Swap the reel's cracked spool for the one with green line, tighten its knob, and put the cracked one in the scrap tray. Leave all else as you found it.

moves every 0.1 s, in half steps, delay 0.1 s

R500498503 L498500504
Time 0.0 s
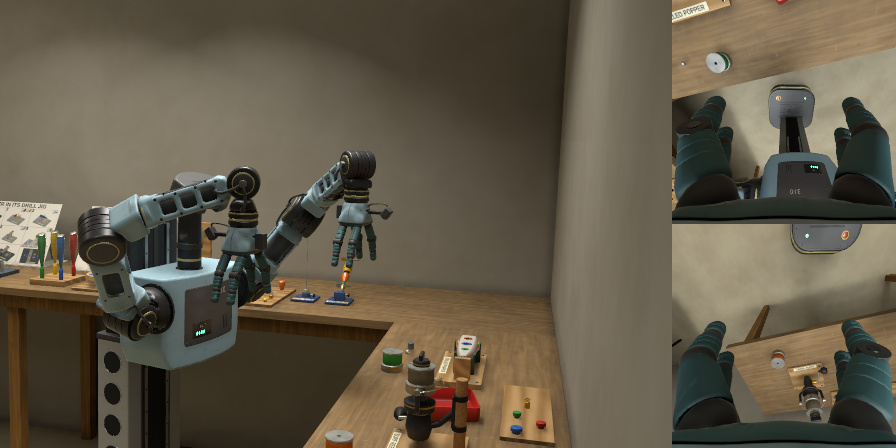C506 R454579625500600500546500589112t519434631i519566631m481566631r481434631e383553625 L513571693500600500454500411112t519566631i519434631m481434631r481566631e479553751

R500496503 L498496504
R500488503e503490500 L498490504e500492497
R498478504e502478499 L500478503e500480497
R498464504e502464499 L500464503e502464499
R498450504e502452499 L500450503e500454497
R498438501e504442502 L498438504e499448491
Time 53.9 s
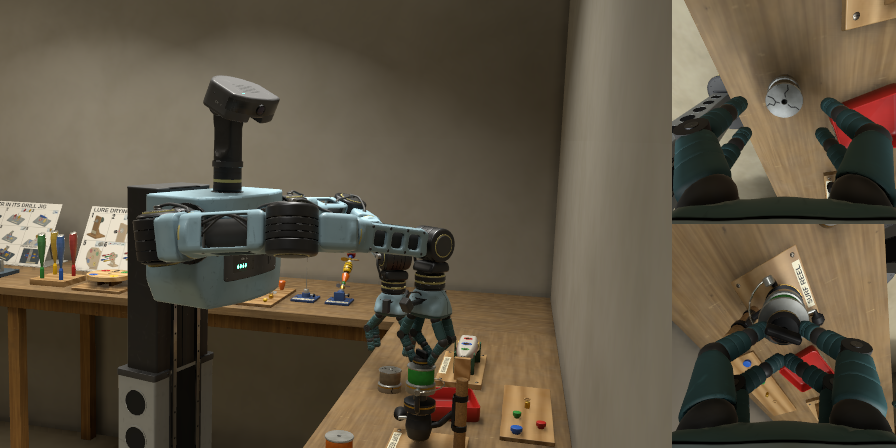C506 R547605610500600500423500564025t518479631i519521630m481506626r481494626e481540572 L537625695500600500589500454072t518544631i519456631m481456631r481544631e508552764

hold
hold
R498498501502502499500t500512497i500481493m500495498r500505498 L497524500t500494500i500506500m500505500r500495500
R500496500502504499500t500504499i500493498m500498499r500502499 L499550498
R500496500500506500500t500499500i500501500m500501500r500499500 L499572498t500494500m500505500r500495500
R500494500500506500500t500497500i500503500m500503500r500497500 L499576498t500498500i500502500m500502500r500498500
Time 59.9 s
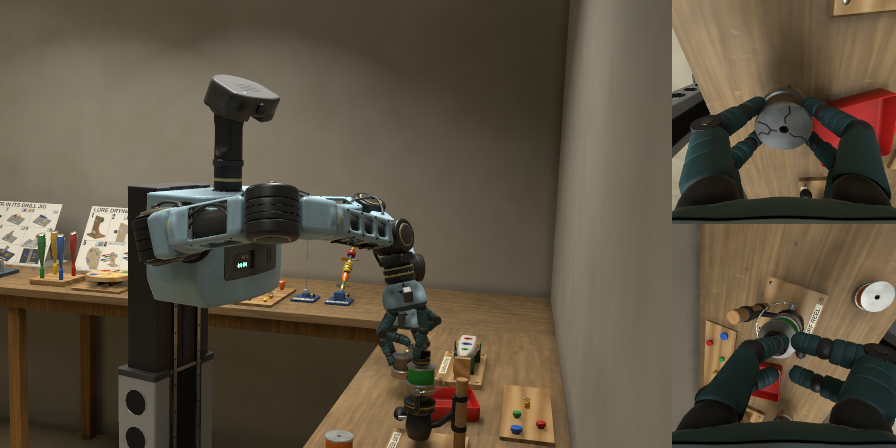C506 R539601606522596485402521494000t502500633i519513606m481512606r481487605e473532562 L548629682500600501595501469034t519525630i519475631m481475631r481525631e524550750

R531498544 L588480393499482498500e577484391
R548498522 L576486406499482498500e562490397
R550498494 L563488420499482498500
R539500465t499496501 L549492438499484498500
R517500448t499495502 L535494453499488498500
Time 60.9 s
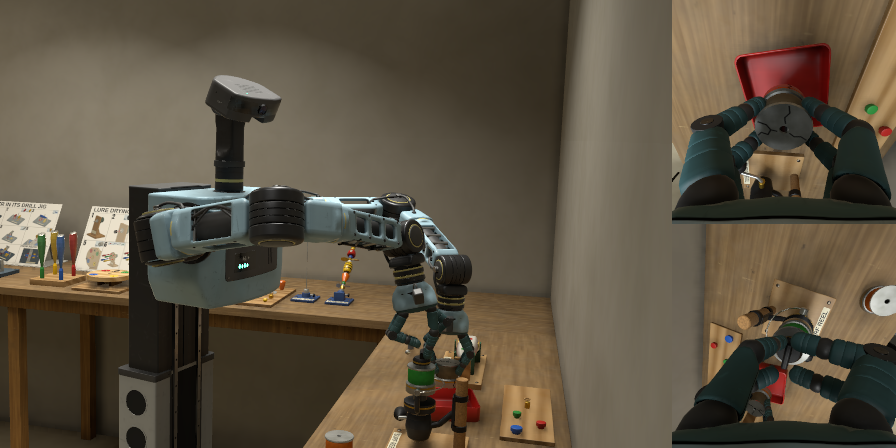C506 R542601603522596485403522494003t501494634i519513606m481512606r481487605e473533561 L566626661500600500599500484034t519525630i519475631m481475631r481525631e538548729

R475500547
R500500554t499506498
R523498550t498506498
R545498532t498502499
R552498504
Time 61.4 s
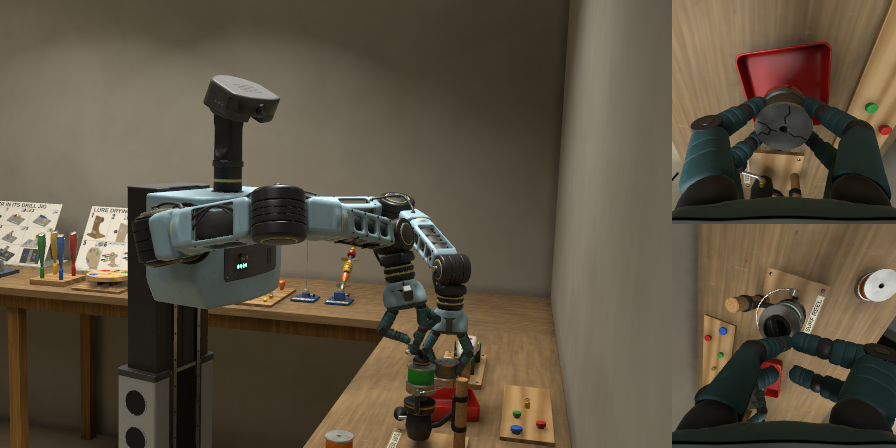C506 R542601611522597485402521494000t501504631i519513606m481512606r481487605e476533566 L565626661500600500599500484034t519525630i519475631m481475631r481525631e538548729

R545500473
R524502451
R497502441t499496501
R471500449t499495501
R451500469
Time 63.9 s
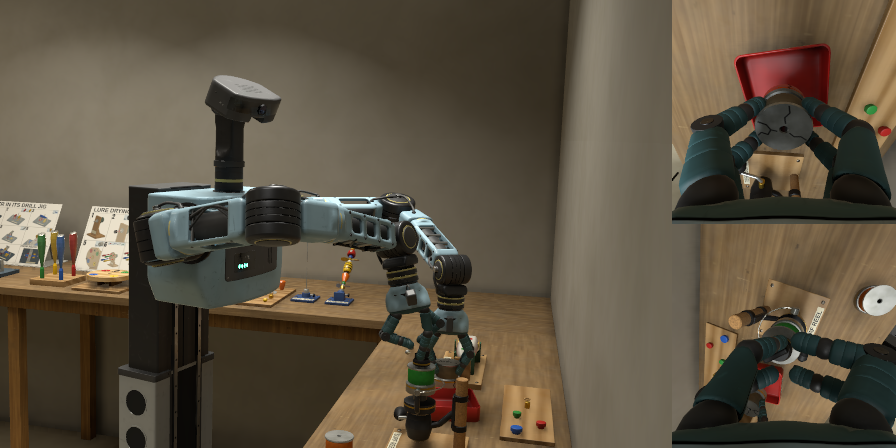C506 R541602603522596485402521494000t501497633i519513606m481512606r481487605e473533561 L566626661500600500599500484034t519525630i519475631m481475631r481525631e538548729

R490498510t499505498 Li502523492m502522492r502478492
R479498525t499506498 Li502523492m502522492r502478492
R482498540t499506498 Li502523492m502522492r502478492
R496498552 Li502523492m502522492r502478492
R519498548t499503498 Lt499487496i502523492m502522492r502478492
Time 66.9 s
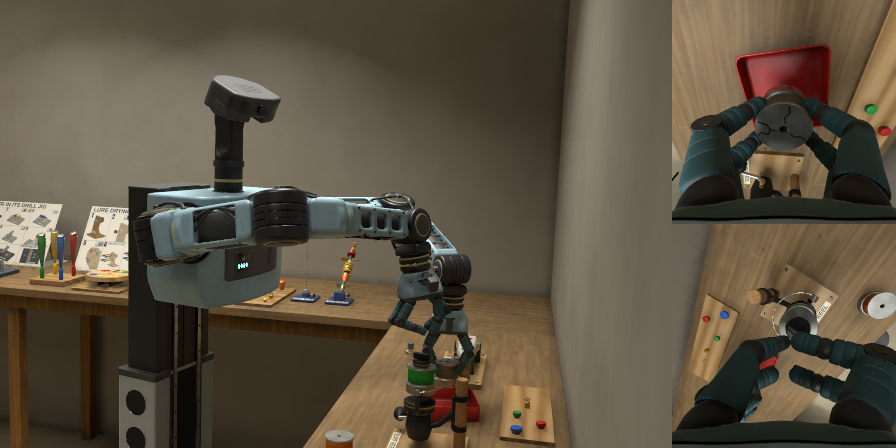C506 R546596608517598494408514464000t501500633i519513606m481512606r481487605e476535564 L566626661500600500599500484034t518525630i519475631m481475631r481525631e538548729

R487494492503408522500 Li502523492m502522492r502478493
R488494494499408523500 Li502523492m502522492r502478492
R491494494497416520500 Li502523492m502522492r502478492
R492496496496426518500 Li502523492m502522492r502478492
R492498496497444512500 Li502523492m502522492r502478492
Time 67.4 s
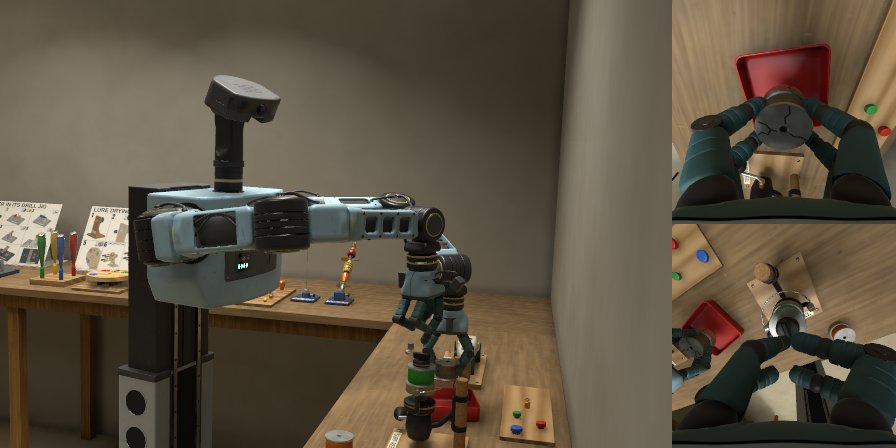C506 R544595607504600501442503418000t501500633i519513606m481512606r481487605e477537565 L566626661500600500599500484034t518525630i519475631m481475631r481525631e538548729

Li502523492m502522492r502478493
R494498499500484503500 Li502523492m502522492r502478493
Li502523492m502522492r502478492
Li502523492m502522492r502478492
Li502523492m502522492r502478492
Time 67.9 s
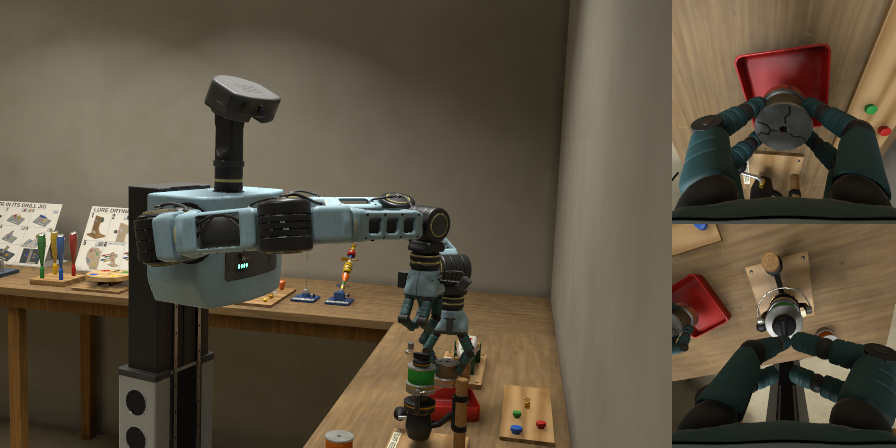C506 R544595607500600500455500411000t501500633i519513606m481512606r481487605e478538566 L566626661500600500599500484034t518525630i519475631m481475631r481525631e538548729

Li502523492m502522492r502478493
Rt501496502i500502504m500502504r500498504 Li502523492m502522492r502478493
R496498498t505479506i500513517m500514517r500486517 Li502523492m502522492r502478492
Rt511457504i500533525m500534525r500466525 Li502523492m502522492r502478492
Rt515445498i500546521m500546521r500454521 Li502523492m502522492r502478492
Ri500540511m500541511r500460511 Li502523492m502522492r502478493
Rt507472493i500525502r500475502 Li502523492m502522492r502478493
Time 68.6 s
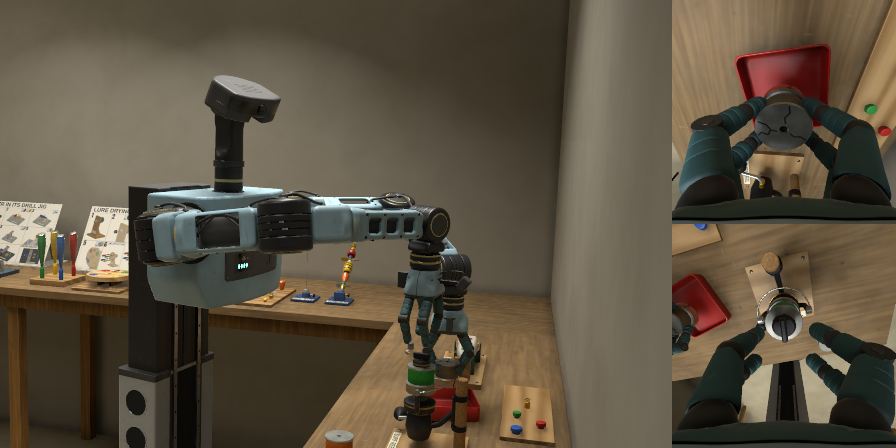C506 R544595606500600500455500411079t513453637i519548632m481547631r481452631e478538566 L566626661500600500599500484034t518525630i519475631m481475631r481525631e538548729

Rt503487496i500512499m500512499r500488499 Li502523492m502522492r502478493
Li502523492m502522492r502478492
Rt501499499i500501500m500500499r500499500 Li502523492m502522492r502478492
R497502500500498500500t501512500i500489500m500489500r500512500 Li502523491m502522492r502478492
R497508500500494500500i500488500m500488500 Li502523491m502522492r502478492
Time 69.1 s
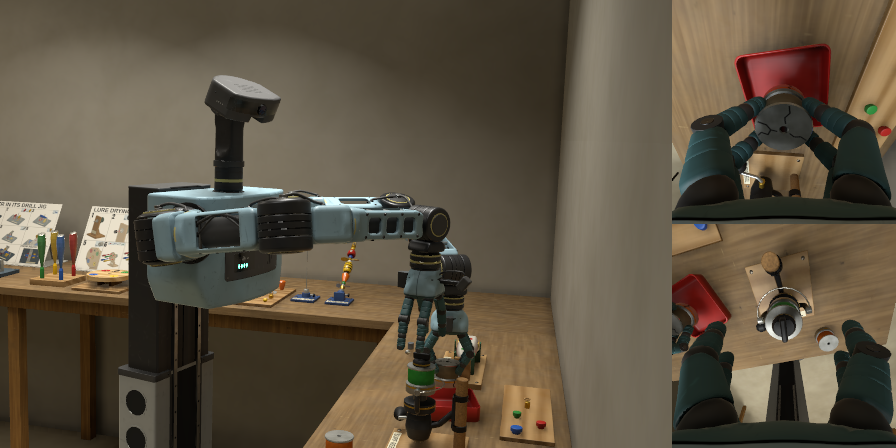C506 R544595606500600500455500411110t519437632i519564632m481563631r481437631e478538566 L566626661500600500599500484034t518525630i519475631m481475631r481525631e538548729

R497516500500492500500t500510500m500489500r500511500 Li502523492m502522492r502478492
R496522498500488500500t500509499i500490499m500489499r500510499 Li502522492m502522492r502478492
R496526498500488500500t500510499i500490499m500489499r500511499 Li502522492m502522492r502478492
R496528498500488500500t500510500i500489500m500489500r500511500 Li502522492m502522492r502478492
R497528500500490500500t500511500i500488500m500488500r500512500 Li502522492m502522492r502478492
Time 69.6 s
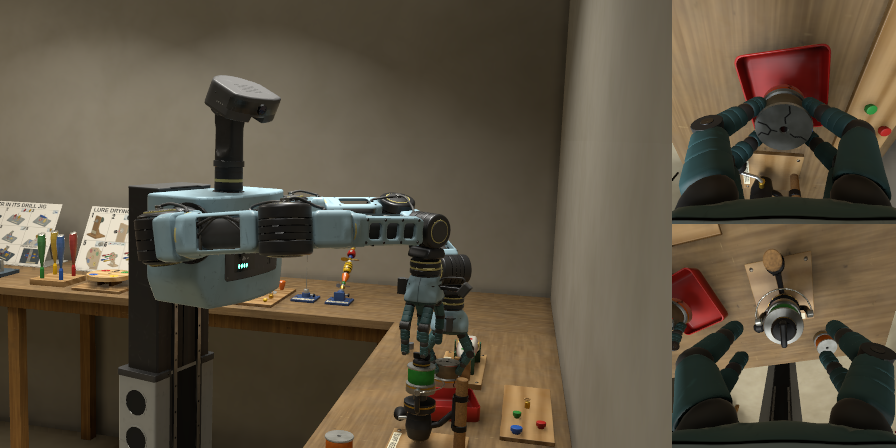C506 R544599606500600500461500408076t519455631i519547631m481545631r481455631e478540566 L566626661500600500599500484034t518525630i519475631m481475631r481525631e538548729

R497526500t500512500i500488500m500487500r500513500 Li502522492m502522492r502478492
R497522500t500511500i500488500m500488500r500512500 Li502522492m502522492r502478492
R497518500t500512500i500488500m500488500r500512500 Li502522492m502522492r502478492
R497514500t500512500i500488500m500488500r500512500 Li502522492m502522492r502478492
R496512498t500513500i500488500m500488500r500512500 Li502522492m502522492r502478492
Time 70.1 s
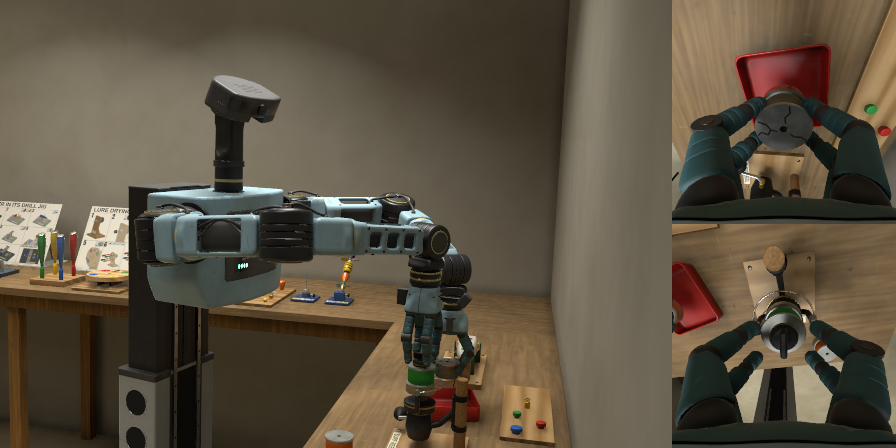C506 R544604606500600500464500407041t519472631i519530631m481528631r481471631e478542566 L566626661500600500599500484034t518525630i519475631m481475631r481525631e538548729

Rt500512500i500488500m500488500r500512500 Li502522492m502522492r502478492
Rt500506500i500489500m500495500r500507500 Li502522492m502522492r502478492
Rt500505500i500494500m500495500r500505500 Li502522492m502522492r502478492
Rt500502500i500499500m500499500r500501500 Li502522492m502522492r502478492
Rt500506498i500493498m500491498r500508498 Li502522492m502522492r502478492
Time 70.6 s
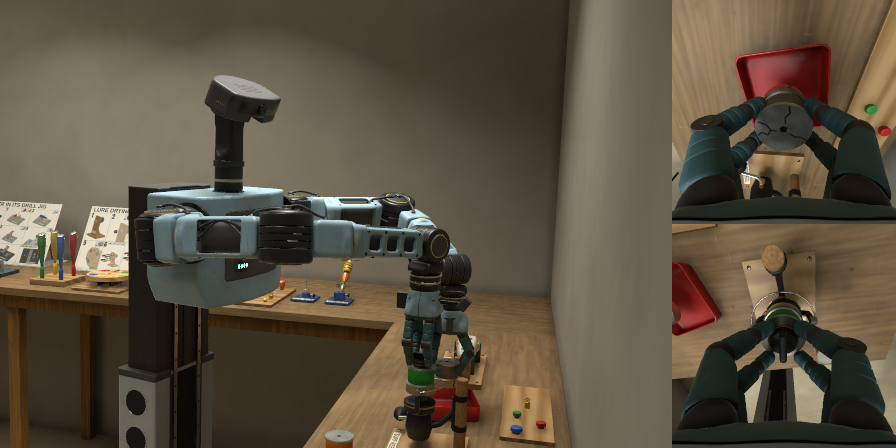C506 R544605606500600500464500407017t519484631i519517631m481518631r481482631e478543566 L566626661500600500599500484034t518525630i519475631m481475631r481525631e538548729

Rt500502499i500498499m500498499r500502499 Li502522492m502522492r502478492
Rt500501500i500499500m500499500r500501500 Li502522492m502522492r502478492
R497498500499502498500t500503501i500497501m500497501r500503501 Li502522492m502522492r502478492
R497498500499504498500m500497501r500503501 Li502522492m502522492r502478492
Rt500505500i500496500m500496500r500504500 Li502522492m502522492r502478492
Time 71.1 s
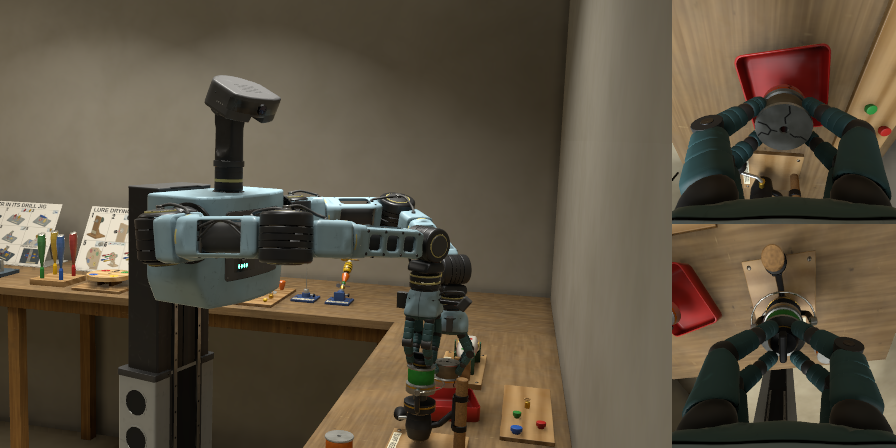C506 R544605606500600500463500407009t519488631i519513631m481513631r481487631e478542566 L566626661500600500599500484034t518525630i519475631m481475631r481525631e538548729

R497500500500504500500t500501500i500495500m500495500r500505500 Li502522492m502522492r502478492
Ri500495500m500495500r500505500 Li502522492m502522492r502478492
R496500498i500495500m500499500r500505500 Li502522492m502522492r502478492
Rt500502499i500498499m500498499r500502499 Li502522492m502522492r502478492
Rt500509496i500490495m500489495r500511495 Li502522492m502522492r502478492
Rt500515493i500481490m500480490r500520489 Li502522492m502522492r502478492
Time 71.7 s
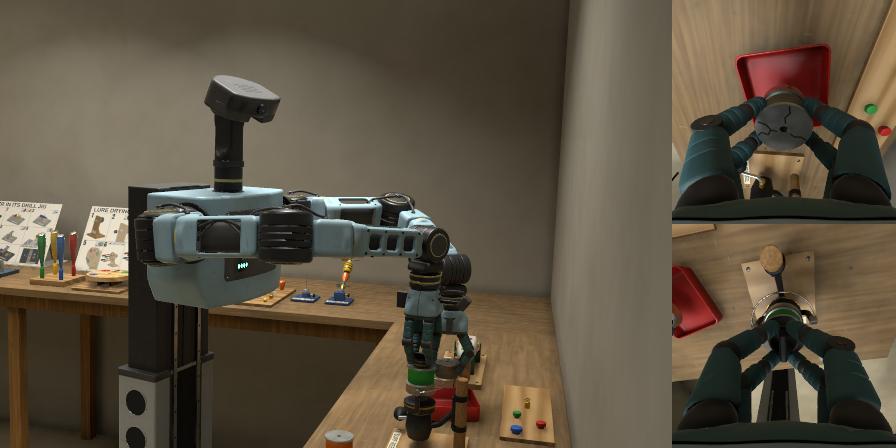C506 R544604606500600500462500408005t519489632i519510632m481511632r481489632e478542566 L566626661500600500599500484034t518525630i519475631m481475631r481525631e538548729

R497500500500526500500t500517491i500476486m500475486r500525486e501494504 Li502522492m502522492r502478492
R496498498502568499500t500511495i500484492m500483492r500517492 Li502522492m502522492r502478492
R496498498502606499500r500516492 Li502522492m502522492r502478492
R496498498502628499500 Li502522492m502522492r502478492
R497498500500636500500 Li502522492m502522492r502478492
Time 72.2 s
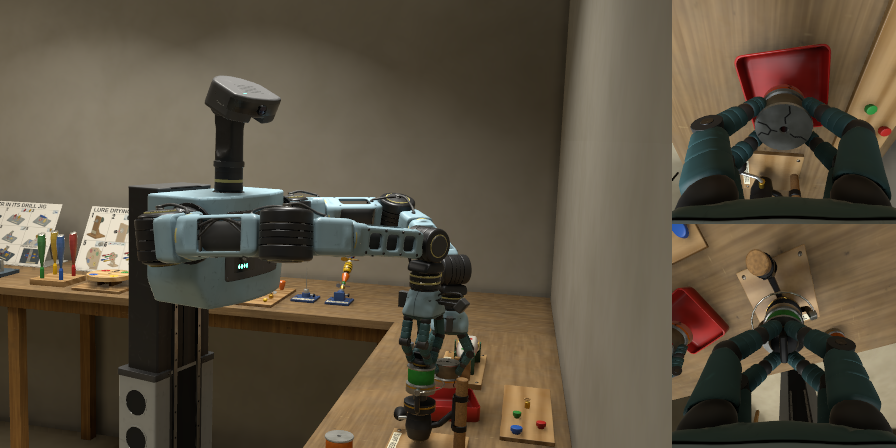C506 R544605606500600500432500427002t519490631i519508631m481510631r481491631e478541566 L566626661500600500599500484034t518525630i519475631m481475631r481525631e538548729

R497498500500640500500 Li502522492m502522492r502478492
R497498500500642500500t499513495i500484492m500481491r500517492 Li502522492m502522492r502478492
R497498500500644500500t499514494i500482491m500478489r500518491 Li502522492m502522492r502478492
R496498498502644499500t499516493i500480489m500476487r500520489 Li502522492m502522492r502478492
R496498498502642499500t500517492i500479488m500475486r500521488 Li502522492m502522492r502478492
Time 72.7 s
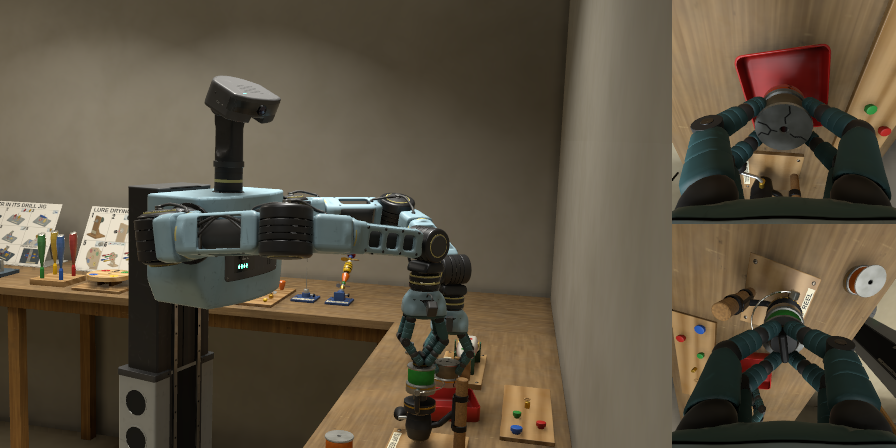C506 R544605606500600500401500512001t519490631i519508631m481510631r481492631e478540567 L566626661500600500599500484034t518525630i519475631m481475631r481525631e538548729

R496498498500616500500e503488508 Li502522492m502522492r502478492
R498498497500576500500t499516492 Li502522492m502522492r503478492
Li502522492m503522492r503478492
Li502522492m503522492r503478492
Li503522492m503522492r503478492
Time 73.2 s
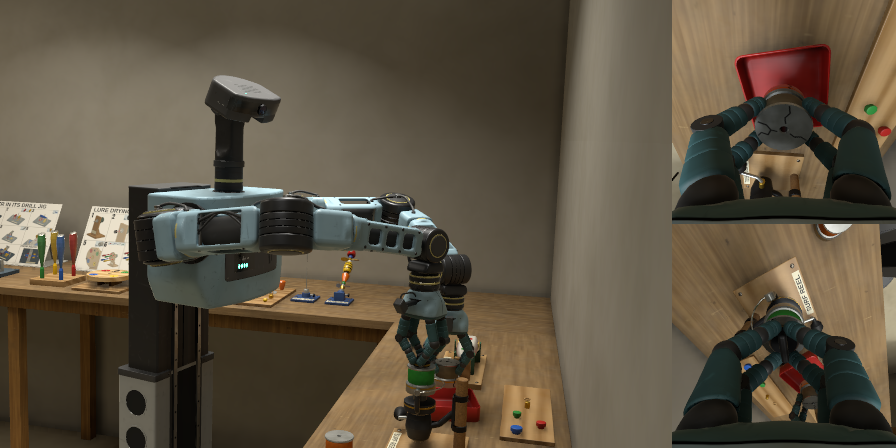C506 R544605606501600500424501565001t519490631i519507630m481510631r481492631e478538567 L566626661500600500599500484034t518525630i519475631m481475631r481525631e538548729

Li503522492m503522492r503478492
R496498498500504500500 Li503522492m503522492r503478492
R496498498500518500500 Li503522492m503522492r503478492
R496498498500542500500 Li503522492m503522492r503478492
R496498498500564500500 Li503522492m503522492r503478492
R496498498500576500500 Li503522492m503522492r503478492
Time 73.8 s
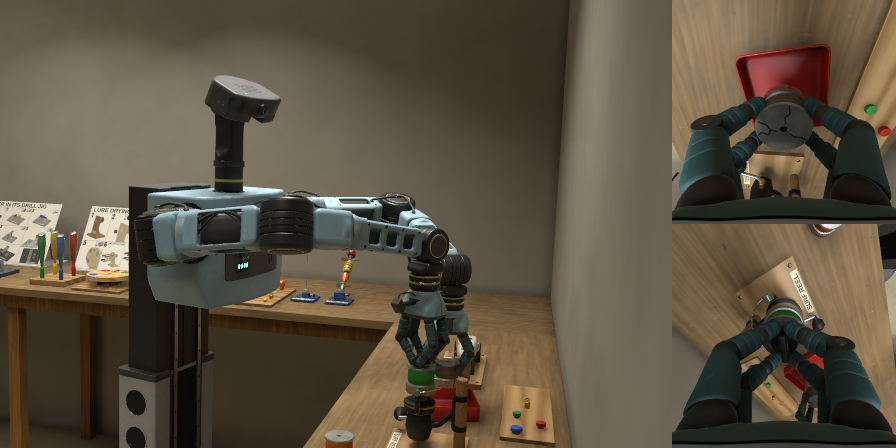C506 R544605606500600500432500573001t519490631i519507630m481510631r481492631e478538567 L566626661500600500599500484034t518525630i519475631m481475631r481525631e538548729

R498498497500566500500 Li503522492m503522492r503478492
R498498497500546500500 Li503522492m503522492r503478492
Li503522492m503522492r503478492
Li503522492m503522492r503478492
Li503522492m503522492r503478492
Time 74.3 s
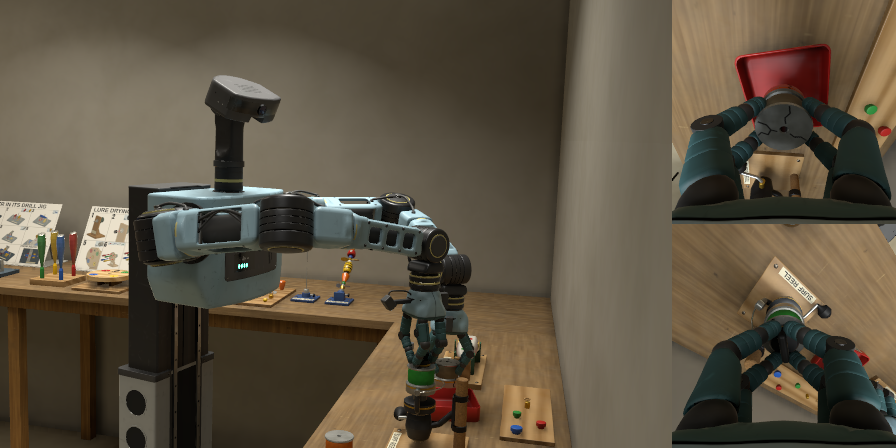C506 R544605606500600500457500590001t519490631i519507630m481511631r481492630e478537568 L566626661500600500599500484034t518525630i519475631m481475631r481525631e538548729

Li503522492m503522492r503478492
Rt499516493i500481490m500475487r500519490 Li503522492m503522492r503478492
R496496498500506500500t500508497i500490496m500488495r500510496 L500514500i503522492m503522492r503478492
R496496498500504500500t500499500i500501500m500501500r500499500 L501538502i503522492m503522492r503478492
R496494498500502500500t500498500i500503500m500502500r500497500 L501562502i503522492m503522492r503478492
R496492498500500500500t500496500i500505500m500504500r500495500 L500572503i503522492m503522492r503478492
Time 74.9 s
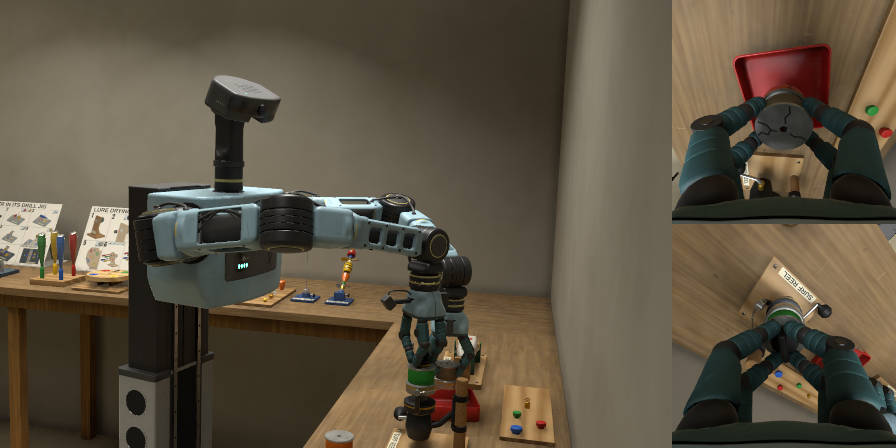C506 R544605606500600500457500590003t519488631i519508631m481512632r481493631e478537568 L566629661500600500599500484034t518525630i519475631m481475631r481525631e538550728

R492472496t500488499i500514500m500511499r500485500 L497568502i503522492m503522492r503478492
R484442492t500477499i500528499m500524498r500470499 L496556501i503522492m503522492r503478492
R455418475t500477500i500527500m500524499r500473500 L496538501i503522492m503522492r503478492
R416410454t500485500i500518500m500516499r500482500 L497520500i503522492m503522492r503478492
R386416437m500507500 Li503522492m503522492r503478492
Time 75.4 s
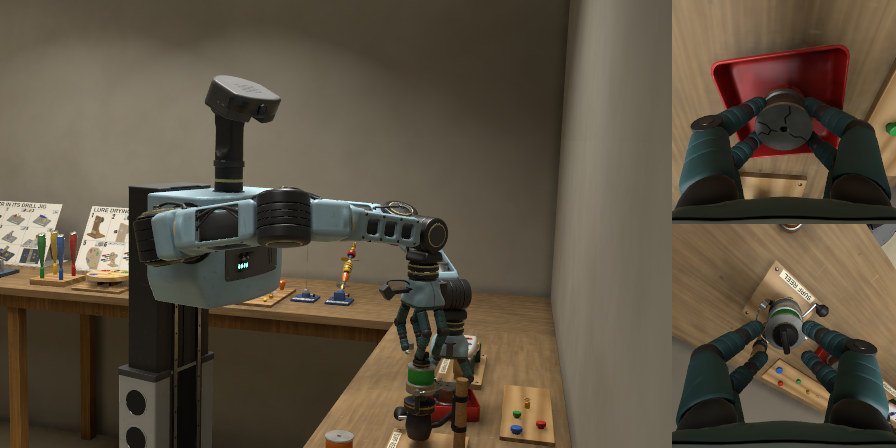C506 R541596604501600500457501590052t519465631i519533631m481534631r481466631e473531562 L566641662500600500599500484034t518525630i519475631m481475631r481525631e539554725

R372426427 Li503522492m503522492r503478492
R382440432501500502500 Li503522492m503522492r503478492
R398452443 Li503522492m503522492r503478492
R427466459 Li503522492m503522492r503478492
R457480477 Li503522492m503522492r503478492
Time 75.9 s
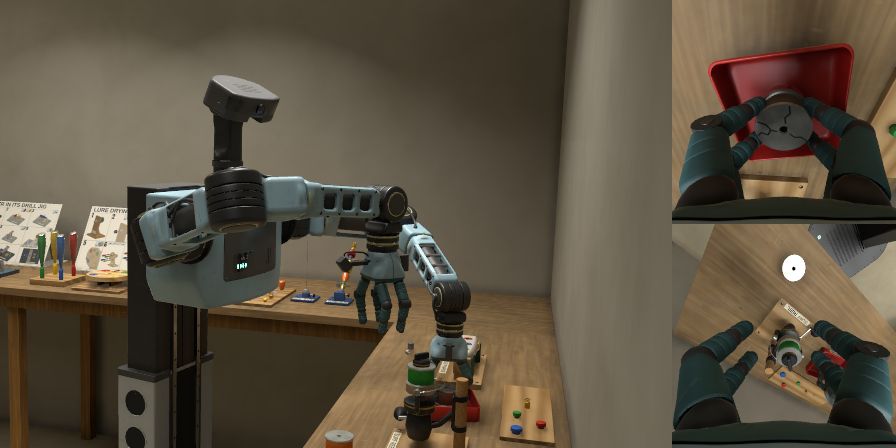C506 R519583592502600500457501590059t519462631i519538631m481539631r481462631e455526546 L566641661500600500599500484034t518525630i519475631m481475631r481525631e539554725

Li503522492m503522492r503478492
Li503522492m503522492r503478492
Li503522492m503522492r503478492
Li503522492m503522492r503478492
Li503521492m503521492r503479493
